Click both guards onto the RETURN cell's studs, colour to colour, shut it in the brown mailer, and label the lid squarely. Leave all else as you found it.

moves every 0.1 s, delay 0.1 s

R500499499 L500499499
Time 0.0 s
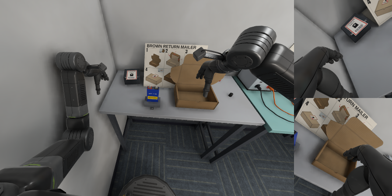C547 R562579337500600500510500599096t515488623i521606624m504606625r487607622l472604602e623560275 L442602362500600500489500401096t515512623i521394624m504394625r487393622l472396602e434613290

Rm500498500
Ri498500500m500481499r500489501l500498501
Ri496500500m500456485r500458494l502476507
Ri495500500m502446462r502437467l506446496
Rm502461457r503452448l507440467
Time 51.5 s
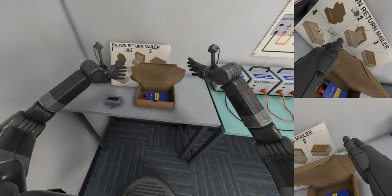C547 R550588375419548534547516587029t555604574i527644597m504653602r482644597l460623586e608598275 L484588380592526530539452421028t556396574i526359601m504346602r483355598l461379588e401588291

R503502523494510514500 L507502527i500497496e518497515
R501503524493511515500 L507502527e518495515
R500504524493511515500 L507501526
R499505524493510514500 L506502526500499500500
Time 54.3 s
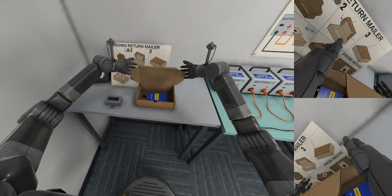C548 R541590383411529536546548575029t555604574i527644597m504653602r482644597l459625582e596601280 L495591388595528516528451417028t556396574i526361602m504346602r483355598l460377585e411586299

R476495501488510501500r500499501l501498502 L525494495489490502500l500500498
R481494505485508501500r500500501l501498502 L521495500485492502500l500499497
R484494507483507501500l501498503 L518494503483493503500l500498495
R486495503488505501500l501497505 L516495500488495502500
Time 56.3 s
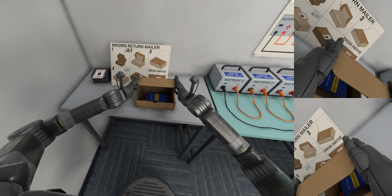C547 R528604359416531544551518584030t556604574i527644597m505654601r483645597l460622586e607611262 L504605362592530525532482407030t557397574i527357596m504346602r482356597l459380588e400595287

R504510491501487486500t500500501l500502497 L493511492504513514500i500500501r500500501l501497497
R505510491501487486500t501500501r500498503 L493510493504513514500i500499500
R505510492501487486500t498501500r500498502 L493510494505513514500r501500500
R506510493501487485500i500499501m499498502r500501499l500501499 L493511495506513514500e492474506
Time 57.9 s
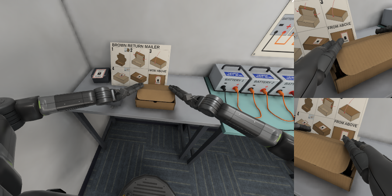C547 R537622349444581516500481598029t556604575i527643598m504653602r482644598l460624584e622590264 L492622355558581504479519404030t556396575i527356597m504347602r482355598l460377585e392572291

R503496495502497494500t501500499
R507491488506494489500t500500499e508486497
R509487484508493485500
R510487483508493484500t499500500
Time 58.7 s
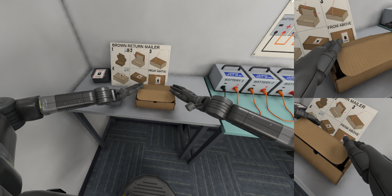C547 R544616340471593524476468592029t555604574i526641600m504654602r482644598l460624584e629582260 L492623355558581503479519404029t554395574i527356597m504347602r482355598l460377585e392572291

R498493483507492487500 Lt501500500
R492495482507492490500 Lt502500500
R478500480505490494500
R463505478503489498500 Lt500500501
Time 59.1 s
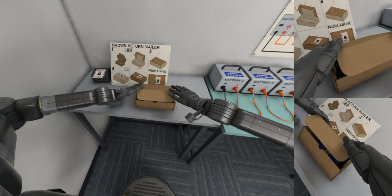C547 R543614334484593532460464584029t555604574i526641600m504654602r482644598l460624584e629581260 L492623355558581503479519404029t556396574i527356597m504347602r482355598l460377585e392572291

R454509479502489501500e484516517 Lt500501501
R453510482502490502500 Lt498500501
R461512489502492501500 Lt496499501
R470515498501495501500 Lt498499501
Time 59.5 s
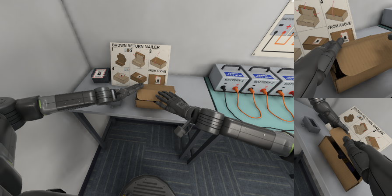C547 R524618326478592532448461576029t555604574i526641600m504654602r482644598l460624584e621588267 L492622355558581503479519404030t557396574i527356597m504347602r482355598l460377585e392572291

R481517508
R489518513
R495517515
R499516514 Lt497499500
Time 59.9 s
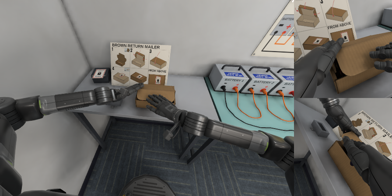C547 R517625330477592532446461575029t555604574i526641600m504654602r482645597l460624584e616594270 L492622355558581503479519404030t558397575i527356597m504347602r482355598l460377585e392572291

R501515511 Lt498499500
R501514508 Lt497499500
R501512504 L500503498t501500500
R501508502 L500506496t500500499
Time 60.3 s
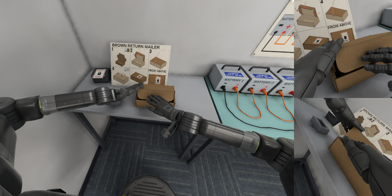C547 R517631334477592533446460574029t555604574i526641600m504654602r484647595l460624584e614596270 L492622355558581503479519404029t555396575i527356597m504346602r482355598l460377585e392573291

R501506500r497497504 L500510494t501500500
R500504498499500500500 L500512493t499500500m499501501
R499498488r496497503e503498498 L500515493
R498490478r496498502 L499515494m497504505
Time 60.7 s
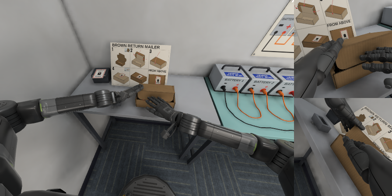C547 R517633333477592532446460574029t555604574i526641600m504654602r484644599l460624584e615597269 L492626353558581504479520404032t555396574i527356596m507342596r482355598l460377585e392576289

R499478481494500496500r499501499 L494506493m496505506
R503469494488500491500r501502498 L487494492m495505506
R506465507485500489500 L482487492m494506507
R508470512483500488500 L480484493m495506506
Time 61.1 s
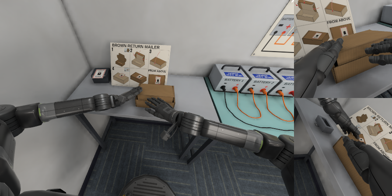C547 R517624328484596522443473578029t555604574i526641600m504654602r482644598l460624584e614587276 L488627350558581504479519404030t555396574i527356597m505345599r482355597l460377585e388575285

R511475518483500488500 L481482492m500502502e485479488
R514480522484500489500 L482481492m502499499
R512487516489500493500 L482481492m502498499
R506493506495500497500 L483483492
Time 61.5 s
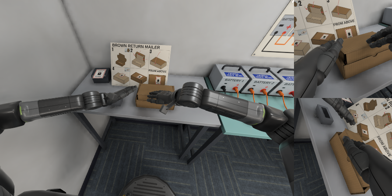C547 R523616335501600500441501581029t555604574i526641600m504654602r482645598l460624584e610574286 L480620347558581503479519404029t555396574i527356597m503348602r482355597l460377585e382567280

L488487493
hold
hold
hold
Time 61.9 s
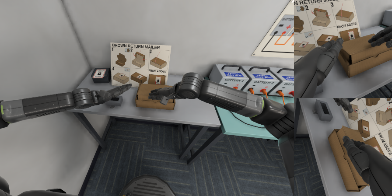C547 R524615336502600498441503581029t555604574i526642600m504654602r482645598l460624584e610573286 L476617345558581503479519404029t555396574i527356597m504347602r482355597l460377585e380564277

hold
hold
Lt502501501i500501502
Lt516514508i498508508m500504504r500501501
Lt523541526i497519517m500518514r501509509l501502503
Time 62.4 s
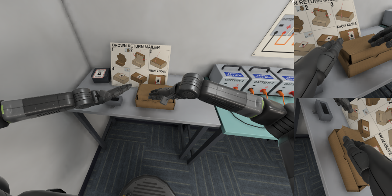C547 R524615336502600498441503581029t555604574i526642600m504654602r482645598l460624584e610573286 L476617345558581503479519404030t557397575i527357598m504347603r482355597l460377585e380564277

Lt505570541i496527521m500534520r503515513l504506507
Lt465587542i496526517m500537516r504531520l508512512
Lt441574523i497520510m500524508r503523514l509513512
Lt455546505m500513502r502519508l506509507
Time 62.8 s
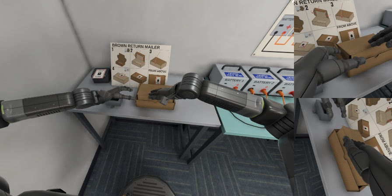C547 R524615336502600498441503581029t555604574i526642599m504654602r482645598l460624584e610573286 L476617345558581503479519404078t553480624i522387621m504386624r486380616l467386595e380564277

Lt479522497r501509503l503507505
Lt492508498
Lt494502499l501501501
R501503499 L500499499502499501500t496496501i500509502m500505501r500505500l501502501
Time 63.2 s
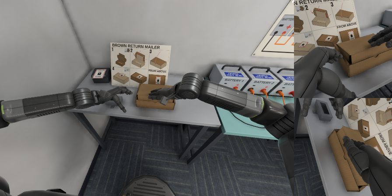C547 R524615336502600498441503581029t555604574i526642599m504654602r482645598l460624584e610573286 L476617345558581503479519404096t518512623i521395624m504393625r487393621l471396603e380564277

R501512499 L498498498508495504500t498491501i500515501m500511500r500511500l501506503
R501520500 L496496497513492506500t499486501i500515501m500513500r500512500l501508504
R500523500 L494495497515490507500t500487500i500512500m500512500r500512500
R500524499 L495495498515490507500t500489500i500512500m500512500r500513500l500507503
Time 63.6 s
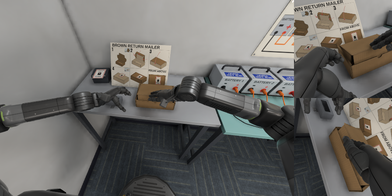C547 R524620336502600498441503581030t555604574i526642599m504655600r482645598l460624584e609577285 L474616346552583518485529406076t515500625i521411625m504406625r487405621l472403606e379569273

R501525499 L496495499516490506500t500488500i500512500m500512500r500512500l500509503
R501522500m500498503e499507499 L496496499516490506500t500487500i500512500m500512500r500512500l500510502
R501515500m500497503 L496496499515490507500t500489500i500512500m500512500r500512500l500512501
R501507500i500500499m500498503 L496496499515491507500t500490500i500510500m500512500r500512500l500511500
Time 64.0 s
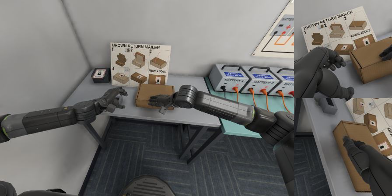C547 R523629336501600499441502581030t555604574i527642598m504655600r482645598l460624584e609580284 L472614346540581543495548413046t515485624i521426625m504421625r487421621l473415610e380575273

Ri500501498m500496504 L496497499515491507500t500491500i500505500m500511500r500511500l500510500e507513504
R502498501m500497504 L496498500515490507500t500491500i500503500m500505500r500505500l500510500e508514506
R502483505i500502497m500495505 L496498501515490507500t500497500m500504500r500503500l500503500
R508473511498498498500i499502496m500496504 L496498501515490507500m500501500l500504500
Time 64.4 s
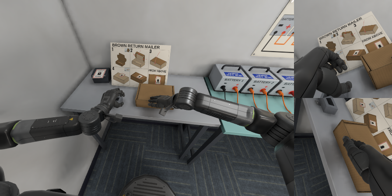C547 R524629337501600499441501581029t555604574i527642599m505655601r482645598l460624584e609579285 L469613347525573564501566425025t515474625i521434625m504433625r487433622l472429610e383581275

R519474519498492498500i499500499m500499501 L495499501515490507500t501495498i500504499m500503499
R532483524498486498500m500502498 L495499501515490507500t500499500i501500500m500501500l500501500
R539490528499483499500i501500500 L496499501515490507500t500496500i500502500m500501500l500501500
R542493530499481499500i501504495 L494499504514491507500t501489497i500505498m500502499
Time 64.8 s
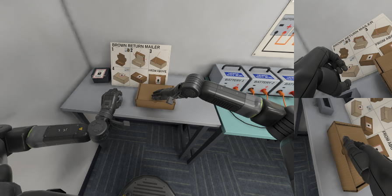C547 R533620345504600497431505572027t555604574i526639602m504653603r482645598l460624584e613573284 L466612348508559580503580441021t515472624i521436625m504435625r487434622l472431610e388589276

R543495531499481498500i501504495 L488500509511493505500t500501500i500499500m500499500
R542494531499481498500 L479501518508495503500t499504501
R541495530499481498500 L469503528t499506502e491487497
R541495530499481498500 L464506536e489483497
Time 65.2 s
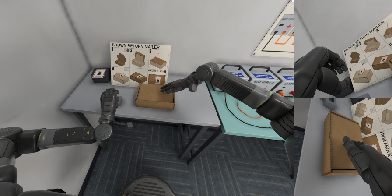C547 R550618358507600496414508551028t555604574i527640601m504653602r482645598l460624584e610571286 L459612354497547588502588453020t515471624i521436625m504435625r487434622l472431610e387590276

R541495530500481498500 L463506538e491485497
R536496525500484498500 L464507537e494490498
R521497514500491499500 L464506538e496492500
R508498504 L464506539e499494503
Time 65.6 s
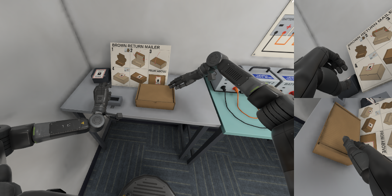C548 R565617369509600497405510529028t555604574i527640601m504653602r482645598l460624584e601568292 L444616370497547588502588453022t515472625i521435625m504434625r487434622l472432610e385585275

L463506538e502496506
L463507538
L464508538
L464508538
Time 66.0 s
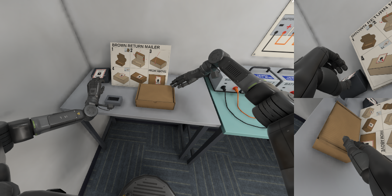C548 R566617370510600497404510528028t555604574i527640601m504653602r482645598l460624584e601568293 L428619386497547588502588453022t515472625i521435625m504434625r487434622l472432610e386584278

L463510538
L467510532
L481506518
R501499498500499500500
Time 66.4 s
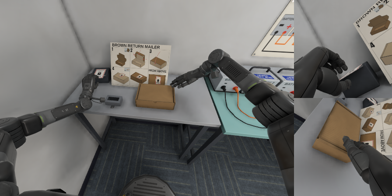C548 R566617370510599497405510528028t555604574i527640601m504653602r482645598l460624584e601568292 L413624401497547588502588453022t515472625i521435625m504434625r487434622l472432610e391586282

hold
hold
hold
hold
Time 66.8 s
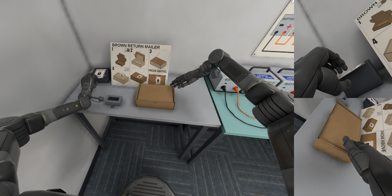C548 R566617370510599497404510527028t555604574i527640601m504653602r482645598l460624584e601568293 L413624401497547588503588453022t515472625i521435625m504434625r487434622l472432610e391586282

L502498499
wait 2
L501498499
hold
Lt500498500i500501500m500501500r500501500l500502500
L501498505t500496500i500504500m500504500r500505500l500505500
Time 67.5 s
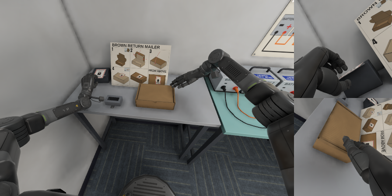C548 R566617370510599497404510527028t555604574i527641601m504653602r482645598l460624584e601568293 L413624401497547588503588453022t515472625i521435625m504434625r487434622l472432610e391587282

L501498513t500496500
L500498519t500496499i500501500m500501500e515501516
L500499520t500499500i500501500m500500501
L500498514t500498499m500501500
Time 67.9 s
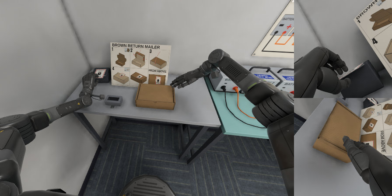C548 R566617370510599497404510527028t555604574i527641601m504653602r482645598l460624584e601568293 L413624407497547588503588453014t515467624i521438625m504437625r487439621l472436610e396587288

Lt501494498i500504499m500502499
Lt500501500i500501500m500502500
Lr500501500l500503500
Lt499500501i500503500m500504500r500505500l500506500
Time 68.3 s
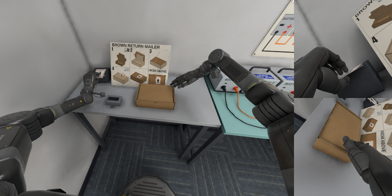C548 R566617370510599497404510527028t555604574i527641601m504653602r482645598l460624584e601568292 L413624410497547588503588453010t515465623i521440625m504439625r487439621l472437610e398587289

Li500504500m500505500l500507499
Lt500496500i500504500m500505500r500505500l501507499
L501498499t500496500i500504500m500505500r500505500l501505500
Lt500496500i500505500m500505500r500505500
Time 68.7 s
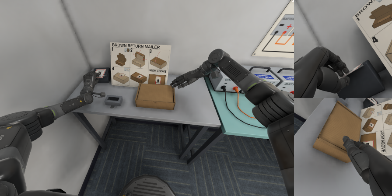C548 R566617370510599497404510527028t555604574i527641601m504653602r482645598l460624584e601568292 L413624410497547588503588453004t515463624i521444625m504444626r487445622l472445609e398587289

Lt500496500i500505500m500500499
Lt501496499i500501499m500501499r500504500l500502500
Lt501491497i499503498m500503498
Lt501487495i499505497m500504498r501503499
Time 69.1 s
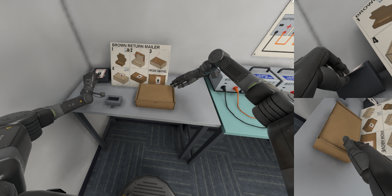C548 R566617370510599497404510527028t555604574i527641601m504653602r482645598l460624584e601568293 L413623410497547588503588453001t515462625i521446626m504446625r487448622l473448609e397587289

Lt501488495r501504498
Li500507498m500504499l500502500
L501490498
L501477497l500501500
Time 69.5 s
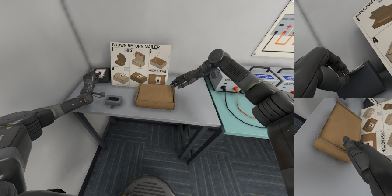C548 R566617370510599497404510527028t555604574i527641600m504653602r482645598l460624584e601568293 L413623410497547588502588453000t515460624i521447625m504447625r487449622l472450609e397587289

L502465495500500500500i499505498
L504460493
L510457492e486481494
L518457491e488481495
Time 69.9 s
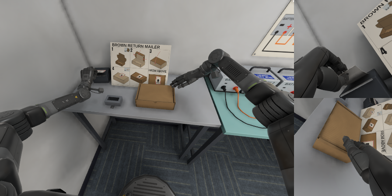C548 R566616370510599497404510527028t555604574i527641600m504653602r482645598l460624584e601568292 L414610408496547588502588453000t515458623i521447625m504447625r488452621l472450609e391580285

L529465487500501500500e491485496
L538478482500502500500
L544490478500503500500t501492497i500506497m501504498
L548496477
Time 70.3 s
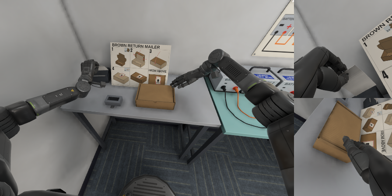C548 R566617370510599497404510527028t555604574i527641600m504653602r482645598l460624584e601568292 L426598403498547588502588453000t515458623i521447625m504447625r488452621l472450609e388576284

L550500477500503500500e507505506
L550500477500503500500e509505508
L550499476500503500500e511506510
L551501476500502500500e514509511
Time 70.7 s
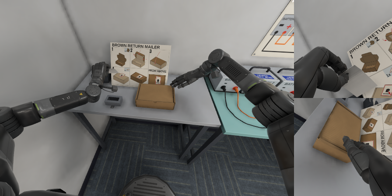C548 R566617370510599497404510527028t555604574i527641600m504653602r482645598l460624584e601568293 L446598394501547588500588453000t515458623i521447625m505447625r488452621l472450609e391579286

L550500476501502500500e517510513
L550500476500503500500e519511513
L549500477500503500500e520512513
L549500477500503500500e524512514
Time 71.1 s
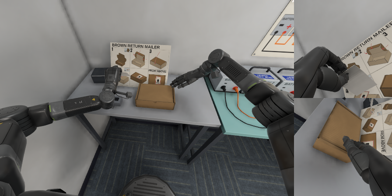C548 R566617370510599497404510527028t555604574i527641600m504653602r482645598l460624584e601568293 L467599384504547588498588453000t515458623i521447625m505447625r488452621l472450609e398583292

L549500476500503500500e526513514
L549500476e529513515
L550501477500503500500e532514515
L550501478e535514514
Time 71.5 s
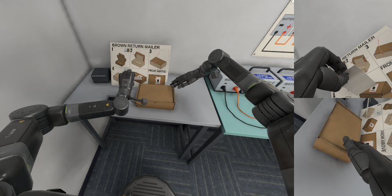C548 R566617370510599497404510527028t555604574i527641600m504653602r482645598l460624584e601568293 L488599375507547588497588453000t515458623i521447625m505447625r488452621l472450609e410589298

L550504481500502500500e539514512
L550506485e543514511
L551509489e547514509
L551511492t501493498e549514507
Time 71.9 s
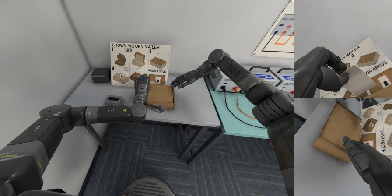C548 R566617370510599497404510527028t555604574i527641600m504653602r482645598l460624584e601568293 L509601368509547588496588453000t515458623i521447625m505447625r488452621l472450609e427595303

L537508495e536509504
L517503497
hold
hold
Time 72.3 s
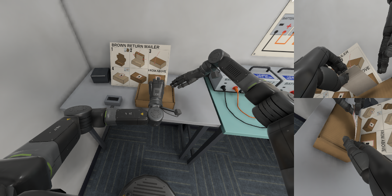C548 R566617370510600497404510527028t555604574i527641600m504653602r482645598l460624584e600568292 L521604367509547588495588453000t515459623i521447625m505447625r488452621l472450609e436597304

hold
hold
L499499499
L497499499
